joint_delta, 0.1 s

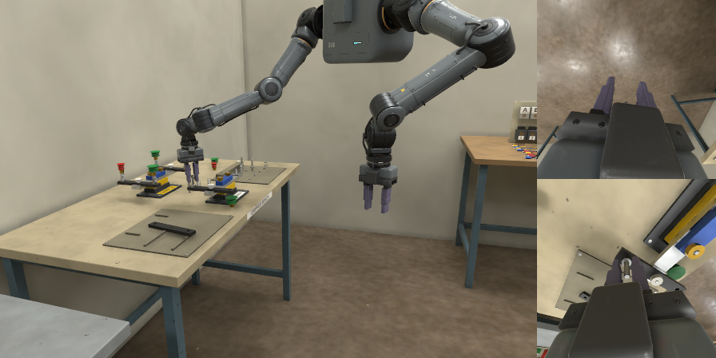R joints 37 -2 19 41 43 -72 40, 571 -347 106, 0 1 -100, -99 12 1, 21. L joints 38 69 -80 108 -54 -27 135, 301 371 137, 0 0 -100, 30 -96 0, 41. Torso joints 704. Base. Camera 1145 1121 544, -52 -81 -28, -84 54 -3

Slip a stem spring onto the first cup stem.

R484506463558549445467514 B500500500
